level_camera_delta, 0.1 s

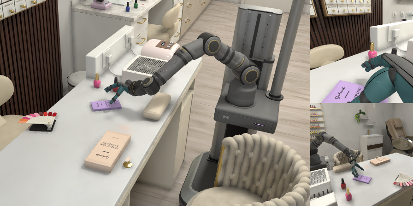R -149 850 1512, -77 61 -18, -29 -9 95, 81, tips 13 -12 103, 18 90 104, 4 91 105. Camera 906, 3 50 87, 100 -7 0

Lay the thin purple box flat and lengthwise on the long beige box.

R490520498501500500500t500501500i500501500m500500500
